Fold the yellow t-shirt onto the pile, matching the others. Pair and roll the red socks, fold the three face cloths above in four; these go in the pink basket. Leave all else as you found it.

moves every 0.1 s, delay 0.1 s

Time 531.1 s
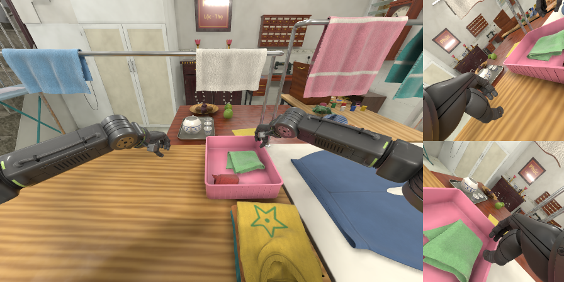C532 R550584384496597522482478596026t512520604i517559605m504559605r489559602l477561592e600549293 L457584368508598521468522408024t513477604i517441605m504440605r489440602l477438592e390555284 E500532

R527481472503489501500 L544498517498498501500
R527483472502490501500 L545499516498497501500
R527484471502490501500 L545500516498496501500
R527485471502491501500 L545502515498496501500e544494527
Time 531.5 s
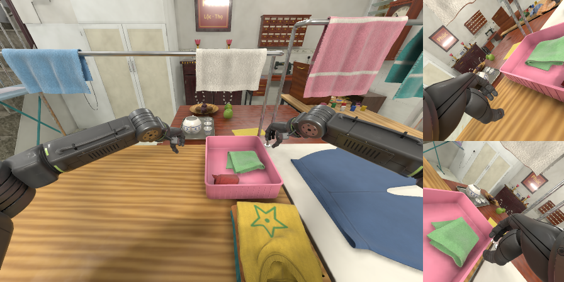C532 R558579376493597525472474592026t512520604i517559605m504559605r489559602l477561592e610549283 L470583374506598518470519407027t512480604i518440605m504441606r489440602l477438592e401553294 E500532

R526485471502491501500 L544503515497496501500t500501500
R523487473502491501500 L544504515497496501500
R520489476502491501500 L544504515497496501500
R514492481502492500500 L544506514498496501500
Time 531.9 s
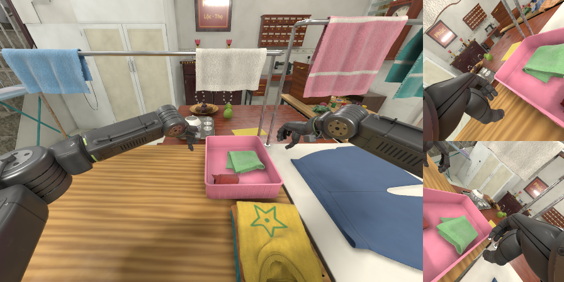C532 R566574368489596526463472589026t512520604i517559605m504559605r489559602l477561592e617549273 L484584379504599515474515405028t512481604i518440605m504441606r489440602l477438592e414552302 E500532

R510494486501494500500 L544507514498496501500
R506496489501495500500 L544509514498495500500
R503497491 L545511514497495500500
R502498493501498501500 L545515513497495500500
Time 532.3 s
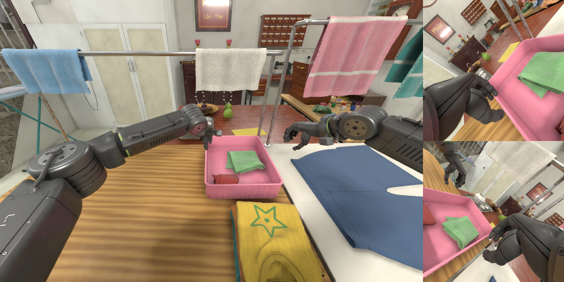C532 R570572364487595527457470585026t512520604i517559605m504559605r489559602l477561592e620550268 L498587384503599512478512403028t512481604i518440605m504441606r489440602l477438592e430552307 E500532

R501497494501498501500 L543518512497496501500
R501498495 L539521511497496501500
L534524509497495501500
R500499498500499500500 L528529507498495500500
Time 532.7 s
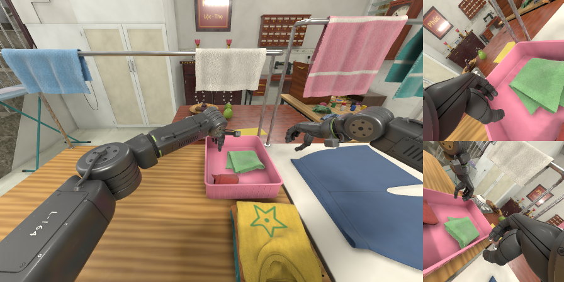C532 R570572362486595527456469584026t512520604i517559605m504559605r489559602l477561592e621551266 L511592388501600508483508402028t512481604i518440605m504441606r489440602l477438592e448554309 E500532

L523535506499495500500
R499498499 L516541504499495500500
L510543502499496500500
L505539500
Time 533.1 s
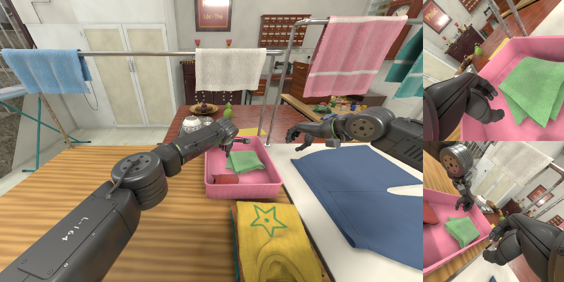C532 R570572362486595527455469584026t512520604i517559605m504559605r489559602l477561592e621551266 L518603390501600505488505401028t512481604i518440605m504441606r489440602l477438592e463559308 E500532

L501531499500498500500
L499519499
L499510498
hold
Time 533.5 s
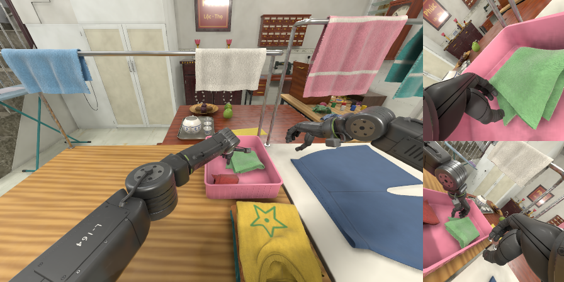C532 R570572362486595527455469584026t512520604i517559605m504559605r489559602l477561592e621551266 L519613390500600505490505401028t512481604i518440605m504441606r489440602l477438592e468564306 E500532

hold
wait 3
L498499498
R497499498 L497499498
hold
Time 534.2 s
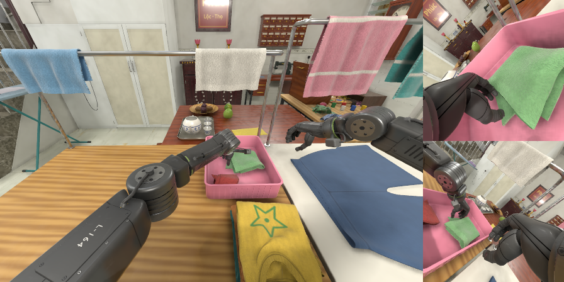C532 R570572362486595527455469584026t512520604i517559605m504559605r489559602l477561592e621551266 L519613390500600505490505401028t512481604i518440605m504441606r489440602l477438592e469565306 E500532

L497499497
hold
hold
hold
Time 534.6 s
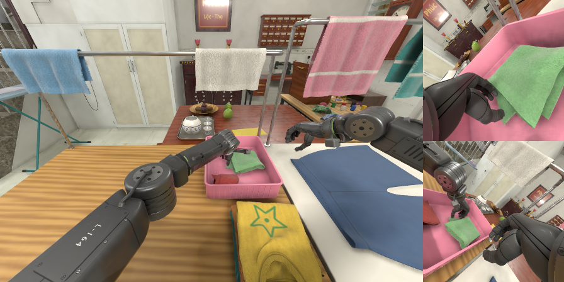C532 R570572362486595527455469584026t512520604i517559605m504559605r489559602l477561592e621551266 L519613390500600505490505401028t512481604i518440605m504441606r489440602l477438592e468565306 E500532

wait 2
L498501499
L499503499
L499504499
L499505498
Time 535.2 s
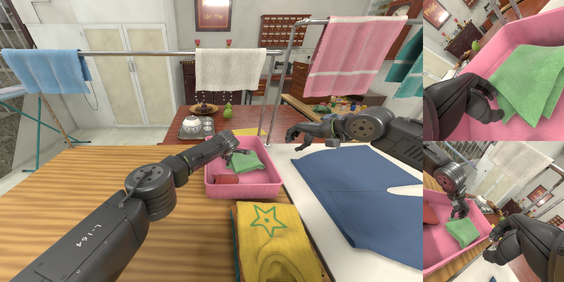C532 R570572362486595527455469584026t512520604i517559605m504559605r489559602l477561592e621551266 L519614390500600505490505401028t512481604i518440605m504441606r489440602l477438592e468565306 E500532

L499505498
L499505498
L499504498
hold
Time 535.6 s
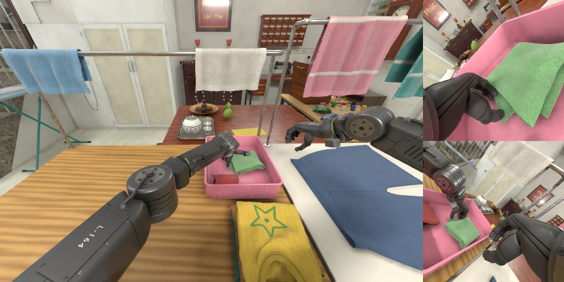C532 R570572362486595527455469584026t512520604i517559605m504559605r489559602l477561592e621551266 L519616390500600505490505401028t512481604i518440605m504441606r489440602l477438592e468566306 E500532

hold
hold
L499499499t501501500
hold
hold
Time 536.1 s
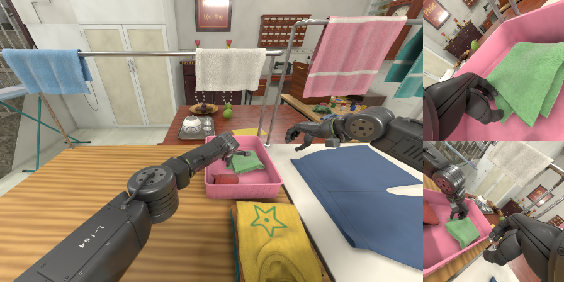C532 R570572362486595527455469584026t512520604i517559605m504559605r489559602l477561592e621551266 L519616390500600505490505401028t512481604i518440606m504441606r489440602l477438592e469566306 E500532

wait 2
L498500498
Lt501497501i500504500m500504500r500503500l500503500
Lt501496501i500506500m500506500r500505500l500505500
Lt500495500i500506500m500506500l500505500
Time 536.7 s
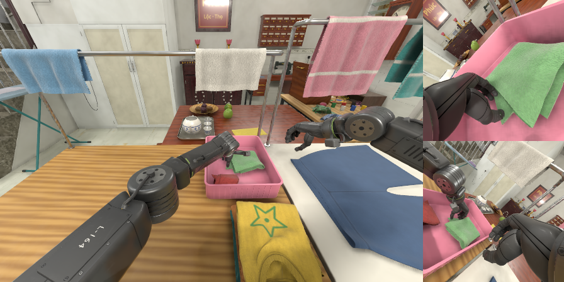C532 R570572362486595527455469584026t512520604i517559605m504559605r489559602l477561592e621551266 L519616390500600505490505401027t512481604i518441606m504441606r489440602l477439592e469566306 E500532

L499501498t500494500i500506500m500506500r500505500l500505500
Lt500494500i500506500m500506500r500505500l500505500
Lt500494500i500506500m500506500r500505500l500505500
Lt500493499i500507499m500506499r500505500l500505500
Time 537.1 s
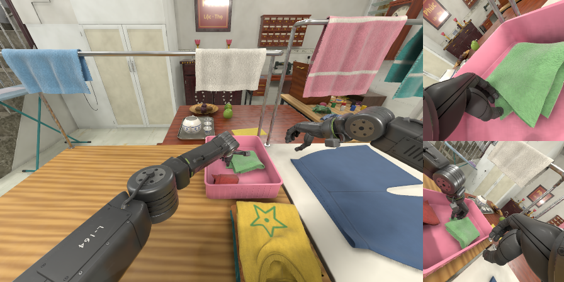C532 R570572362486595527455469584026t512520604i517559605m504559605r489559602l477561592e621551266 L519616390500600505490505401014t512476605i518448606m504449606r489447602l477445592e469566306 E500532

L498502499t500493499i500507499m500507499r500505500l500505500
Lt500493499i500507499m500506499r500505500l500505500
Lt500493500m500505500r500505500l500505500
L499501498t500496500i500505500m500505500r500505500l500505500
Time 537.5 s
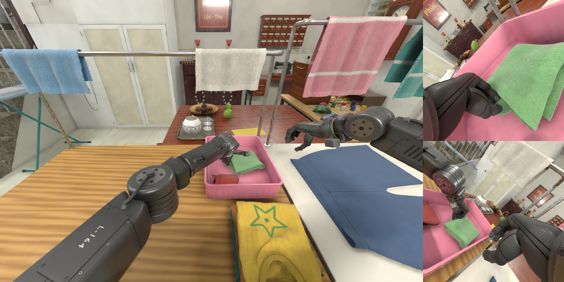C532 R570572362486595527455469584026t512520604i517559605m504559605r489559602l477561592e621551266 L519616391500600505490505401003t512471605i518455605m504456605r489453602l477451592e469566306 E500532

Lt500495498i500502499m500501499r500506500l500507500
Lt502481494i499510497m500506497r500506500
Lt503470486i498516493m501509495
Lt505464481i498519491m501511494
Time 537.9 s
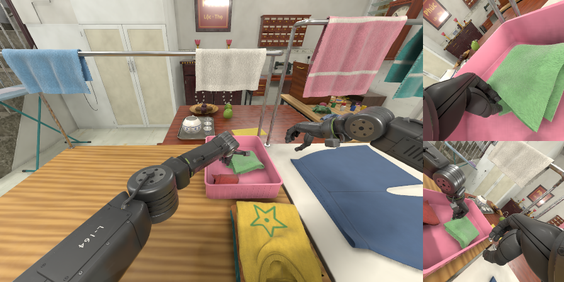C532 R570572362486595527455469584026t512520604i517559605m504559605r489559602l477561592e621551266 L519616391500600505490505401001t512471605i518456606m503457606r489460602l476459592e469566306 E500532

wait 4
L498501498
hold
hold
hold
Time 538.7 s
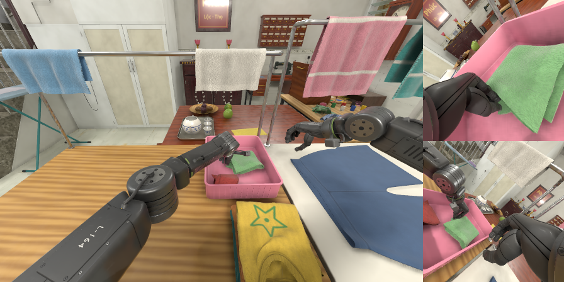C532 R570572362486595527455469584026t512520604i517559605m504559605r489559602l477561592e621551266 L519616390500600505490505401000t512469605i517457606m504457606r489462602l476460592e468566306 E500532

L498502499
hold
hold
L498501498
hold
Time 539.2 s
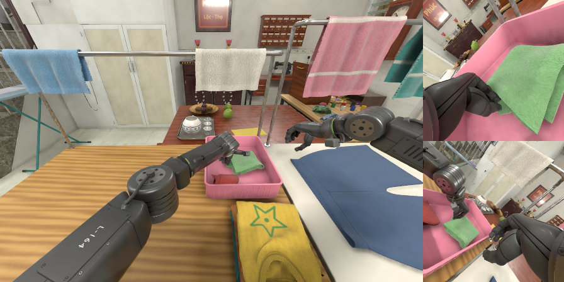C532 R570572362486595527455469584026t512520604i517559605m504559605r489559602l477561592e621551266 L519616391500600505490505401000t512469605i517457606m504457606r489462602l476460592e469566306 E500532

hold
hold
L498502498
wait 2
L498498498
L497497499
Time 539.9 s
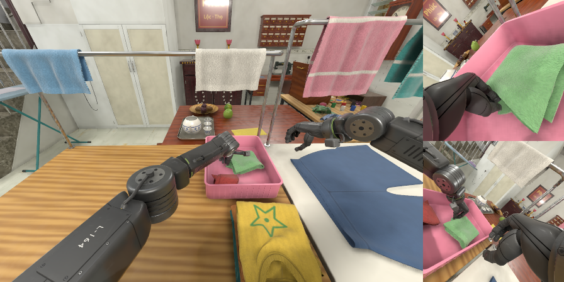C532 R570572362486595527455469584026t512520604i517559605m504559605r489559602l477561592e621551266 L519616391501600505490505401000t512469605i517457606m504457606r489462602l476460592e468566306 E500532

L496494499
L495490498
L495487498
L495486498
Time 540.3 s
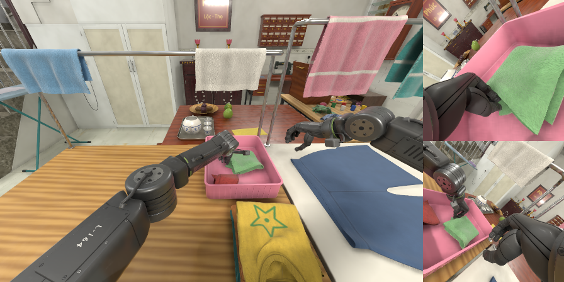C532 R570572362486595527455469584026t512520604i517559605m504559605r489559602l477561592e621551266 L518615390500600505490505401000t512469605i517457606m504457606r489462602l476460592e467566306 E500532

L495488498
L496490498500501500500
L497493498
hold
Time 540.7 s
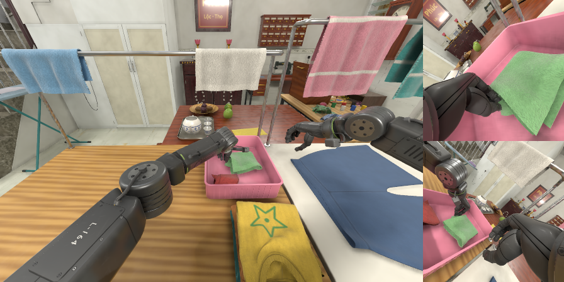C532 R570572362486595527455469584026t512520604i517559605m504559605r489559602l477561592e621551266 L517611390500600505490505401000t512469605i517457606m504457606r489462602l476460592e465564307 E500532

hold
hold
hold
L498492498
L498483498501500499500
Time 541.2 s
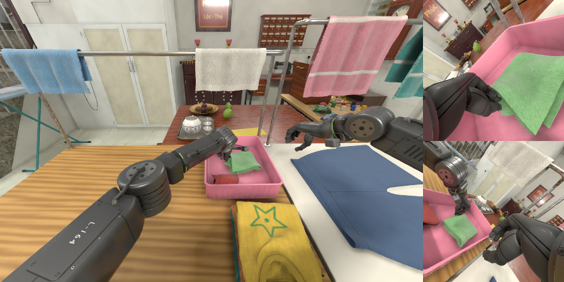C532 R570572362486595527455469584026t512520604i517559605m504559605r489559602l477561592e621551266 L517610390500600505489505401000t512469605i517457606m504457606r489462602l476460592e464564307 E500532

L498471498501501499500
L499462498502502499500
L500456498
L500453497502502500500
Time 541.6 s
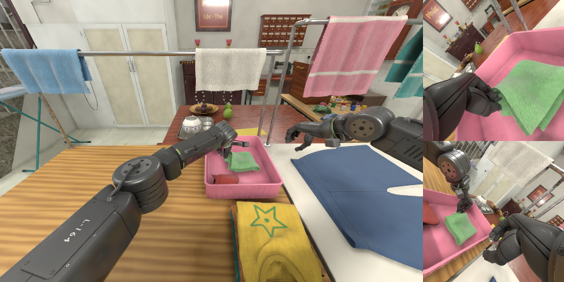C532 R570572362486595527455469584026t512520604i517559605m504559605r489559602l477561592e621551266 L517603390501600506488506401000t512469605i517457606m504457606r489462602l476460592e462561308 E500532

L501452496503502499500
L502452495503502499500i499519491
L504451494504503499500e498473499
L505451494504502499500e501469497
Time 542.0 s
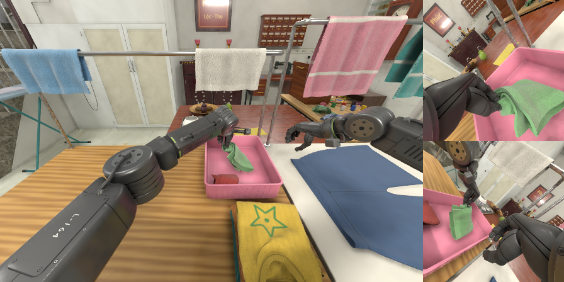C532 R570572362486595527455469584026t512520604i517559605m504559605r489559602l477561592e621551266 L517589390502600509486509401000t512468605i517457606m504457606r489462602l476460592e460554308 E500532

L504452493504502500500e501469496
L502452493504502499500m501512494
L500453492504501499500
L498453491505501499500e495475496
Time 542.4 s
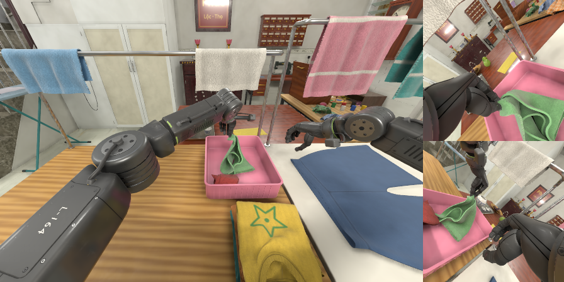C532 R570572362486595527455469584026t512520604i517559605m504559605r489559602l477561592e621551266 L519575389502599513484513402000t512468605i517457606m503457606r489462602l476460592e460545307 E500532

L496453489505500499500t504468482i498520490e492472495
L494453487505500499500i498521490e489472494
L492453486505500499500e487474494
L490455485505500499500
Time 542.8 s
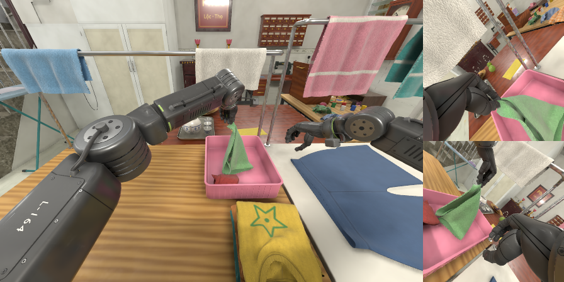C532 R570572362486595527455469584026t512520604i517559605m504559605r489559602l477561592e621551266 L519560386503598518484518403000t512463604i519455606m503465603r489462602l476460592e457537306 E500532

L491461486504500499500m501504498
L491469488504500499500
L494480492
hold
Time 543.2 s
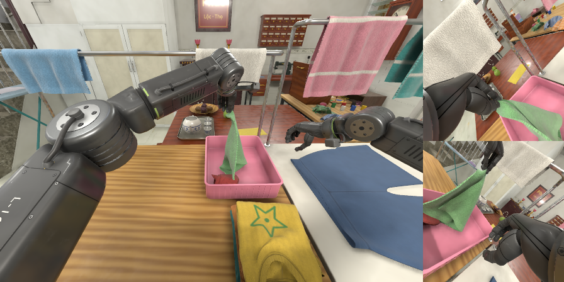C532 R570572362486595527455469584026t512520604i517559605m504559605r489559602l477561592e621551266 L516548382504597523484523404000t512463603i519455606m504465603r489462602l476460592e452530304 E500532

hold
hold
hold
hold
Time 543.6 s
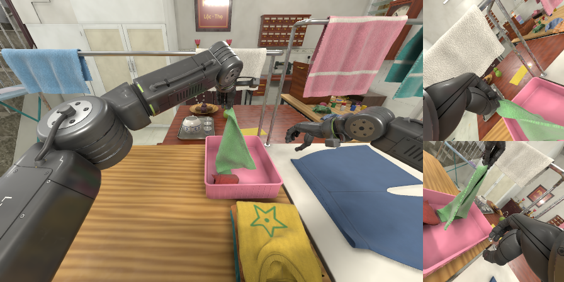C532 R570572362486595527455469584026t512520604i517559605m504559605r489559602l477561592e621551266 L515545382504597524484524404000t512463603i519455606m504465603r489462602l476460592e451529304 E500532

hold
hold
hold
hold
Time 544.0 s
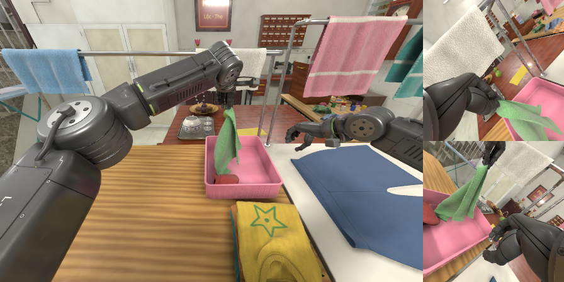C532 R570572362486595527455469584026t512520604i517559605m504559605r489559602l477561592e621551266 L515545382504597524484524404000t512463603i519455606m504465603r489462602l476460592e451529304 E500532

hold
hold
hold
hold
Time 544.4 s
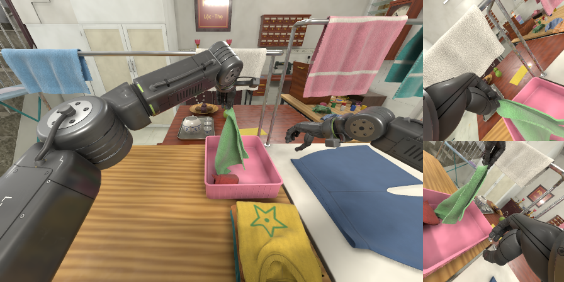C532 R570572362486595527455469584026t512520604i517559605m504559605r489559602l477561592e621551266 L516545382504597524484524404000t512463603i519455606m504465603r489462602l476460592e451529304 E500532

hold
hold
hold
hold
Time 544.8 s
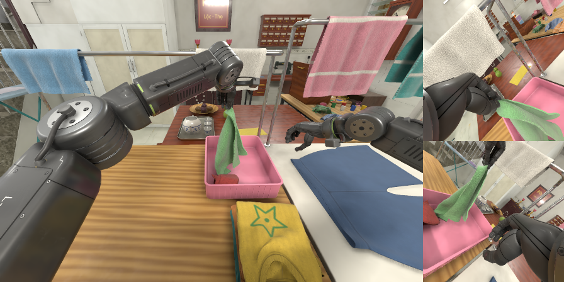C532 R570572362486595527455469584026t512520604i517559605m504559605r489559602l477561592e621551266 L516545382504597524484524404000t512463603i519455606m504465603r489462602l476460592e451529304 E500532

hold
R499496499 L499496498
R499490499e499491501 L499490498e502491500
R499480499e499482502 L499480498e502482500
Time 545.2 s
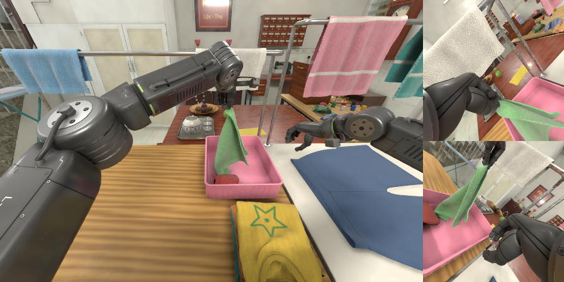C532 R570572362486595527455469584026t512520604i517559605m504559605r489559602l477561592e621551266 L516545382504597524484524404000t512463603i519455606m504465603r489462602l476460592e451529304 E500532

R499471499e499473502 L499471499e503473500
R499464498e499469502 L498464499e504468499
R499465498e499469502 L498465499e504469499
R499467499e499471502 L499467498e503471500
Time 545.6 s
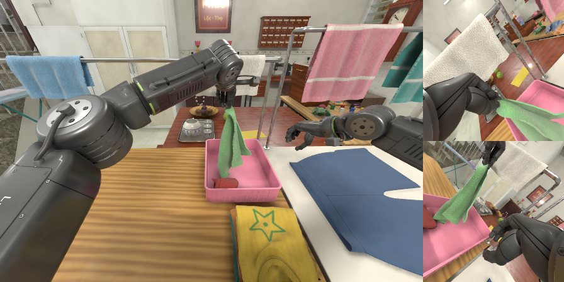C532 R570571362486595527455469584026t512520604i517559605m504559605r489559602l477561592e621551266 L516544382504597524484524404000t512463603i519455606m504465603r489462602l476460592e451529304 E500532

R499469499e499471502 L499469498e502472500
R499470499e499471502 L499470499e502472500
R499472499e500471501 L498473499e501473501
R499478499e500474501 L498478499e499476502
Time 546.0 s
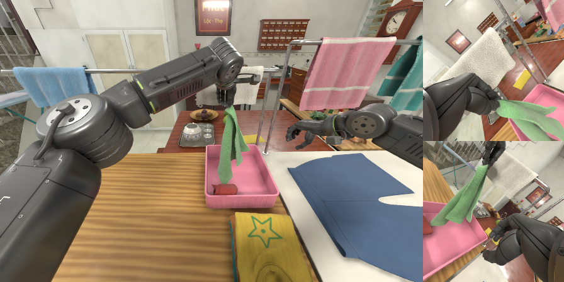C532 R570570362486595527455469584026t512520604i517559605m504559605r489559602l477561592e621551266 L516543382504597524484524404000t512463603i519455606m504465603r489462602l476460592e452528304 E500532

Le499485502
hold
hold
hold
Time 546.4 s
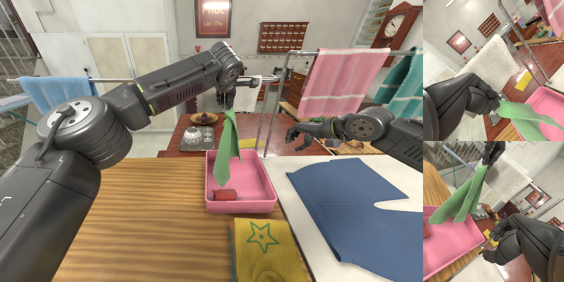C532 R570572362486595527455469584026t512520604i517559605m504559605r489559602l477561592e621551266 L515545382504597524484525404000t512463603i519455606m504465603r489462602l476460592e451529304 E500532

hold
R498498498
hold
R497500498 L494494497501500500500
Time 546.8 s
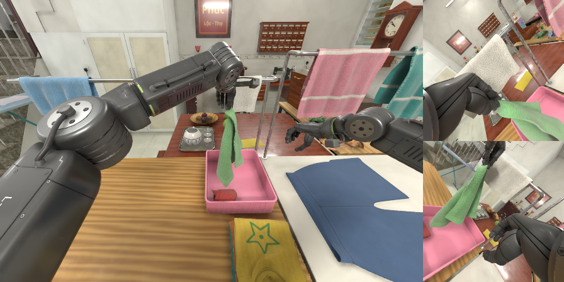C532 R570572362486595527455469584026t512520604i517559605m504559605r489559602l477561592e621551266 L515545382504597524484524404000t512463603i519455606m504465603r489462602l476460592e451529304 E500532

R496502497 L489488496502501500500
R494505495501501501500 L481479494503501500500
R492506492 L473474493503502499500
R491507490502502501500 L467476490503502499500
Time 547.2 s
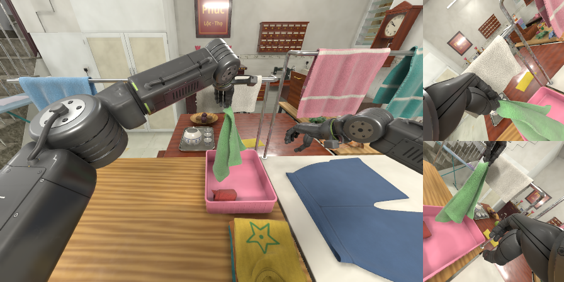C532 R569573361486595527455469584026t512520604i517559605m504559605r489559602l477561592e621552265 L513543381504597525483526405000t512463603i519455606m504465603r489462602l476460592e448528304 E500532

R490508489 L463483489503502499500
R490508487502502501500 L460491487e458498494
R490509485502502501500 L458496485502501500500e456499492
R490509482502503501500 L457499483e454495487
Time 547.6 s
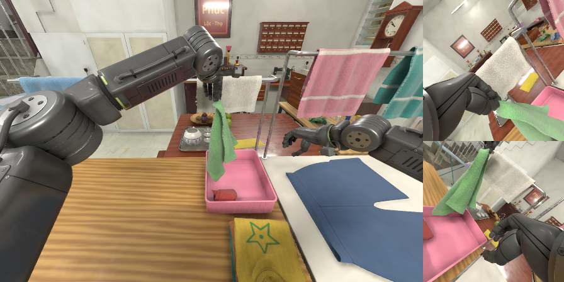C532 R567576359485594529457467584026t512520604i517559605m504559605r489559602l477561592e622553264 L503537379506596529482529406000t512463603i519455606m504465603r489462602l476460592e437527302 E500532

R490508480 L457500480501501500500e453495484
R490508479501503501500 L457502479e454498483
R490508478501502501500 L458503477e456502483
R490508479502503501500 L460505477500501500500e459505483
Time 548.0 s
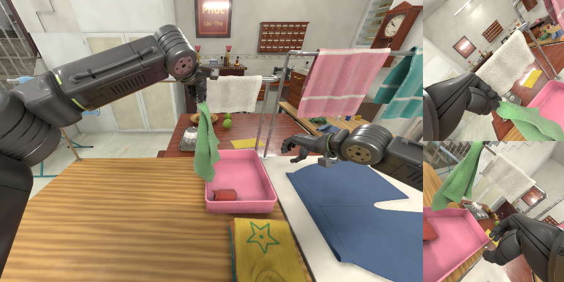C532 R564578353485594532460465585026t512520604i517559605m504559605r489559602l477561592e624554260 L490537373506595530481531407000t512463603i519455606m504465603r489462602l476460592e422525298 E500532

R490508479502503501500 L463506476
R490509479502504501500 L466510474
R489509479502504501500 L468513472
R489509479503504501500 L470517470
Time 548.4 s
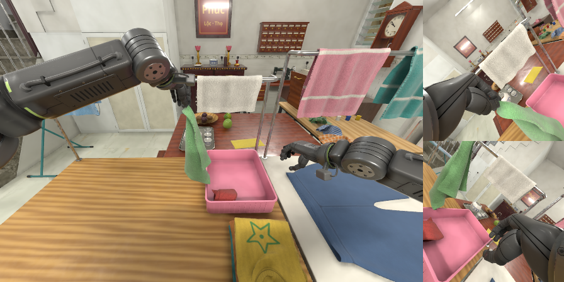C532 R561581347485593534463463585026t512520604i517559605m504559605r489559602l477561592e626555256 L479539367506595531480531407000t512463603i519455606m504465603r489462602l476460592e410527292 E500532

R489508480503503501500 L472520470
R491508482502503501500 L476520473
R493506485502502501500 L481517477
R495504490 L488512484
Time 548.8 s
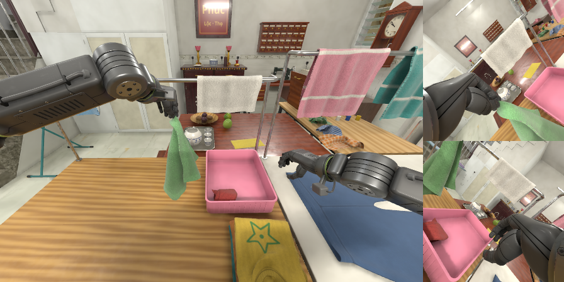C532 R558584342486592537467460586026t512520604i517559605m504559605r489559602l477561592e627556253 L470544358506595531480531407000t512463603i519455606m504465603r489462602l476460592e399531287 E500532

hold
hold
hold
hold
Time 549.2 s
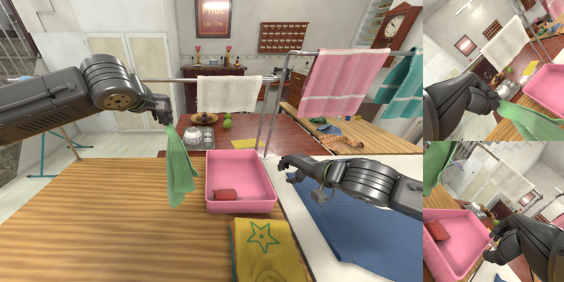C532 R557585340486591538469459586026t512520604i517559605m504559605r489559602l477561592e627557252 L467548354506595530480531407000t512463603i519455606m504465603r489462602l476460592e395533284 E500532

hold
hold
hold
hold
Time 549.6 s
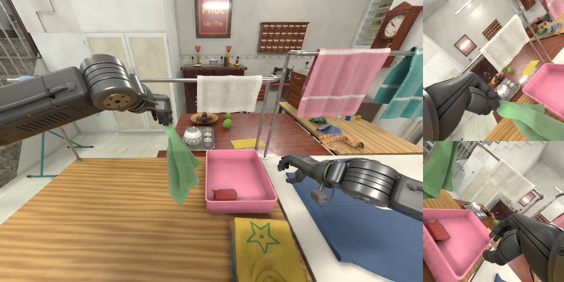C532 R557585339486591538468459586026t512520604i517559605m504559605r489559602l477561592e627557252 L467548354506595530480531407000t512463603i519455606m504465603r489462602l476460592e395533284 E500532

L500499500
hold
hold
hold
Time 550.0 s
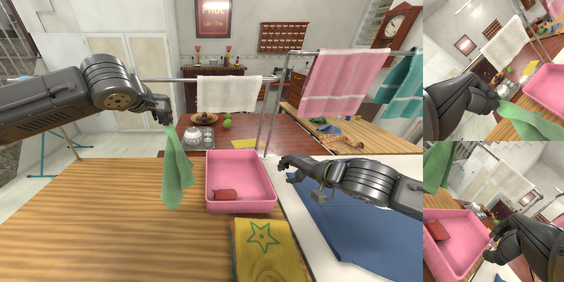C532 R557585339486591538468459586026t512520604i517559605m504559605r489559602l477561592e627557252 L467548354506595530480531407000t512463603i519455606m504465603r489462602l476460592e395533284 E500532

hold
B500501500
B500509500
B499521500
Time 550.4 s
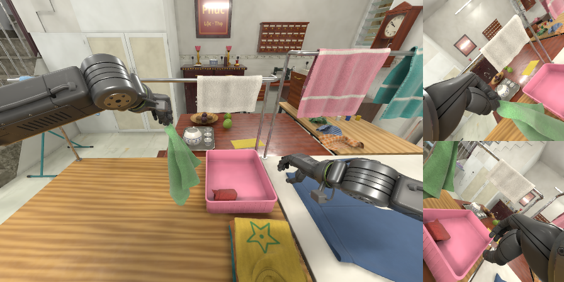C532 R557585339485591538468459586026t512520604i517559605m504559605r489559602l477561592e627557252 L467548355506595530480531407000t512463603i519455606m504465603r489462602l476460592e395533284 E500532

B499535500
B499546500
B499556500
B498562500
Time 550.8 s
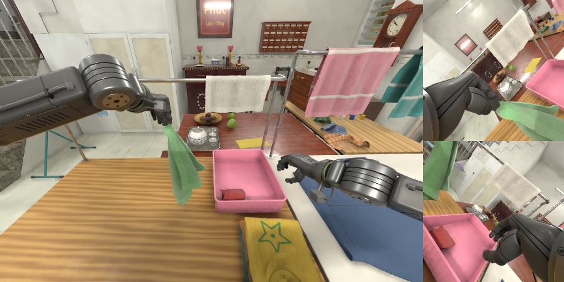C532 R556585340485591538468459586026t512520604i517559605m504559605r489559602l477561592e625556252 L466547355506595530480531407000t512463603i519455606m504465603r489462602l476460592e393533284 E500532

B498566500
B499566500
B499563500
B499556500
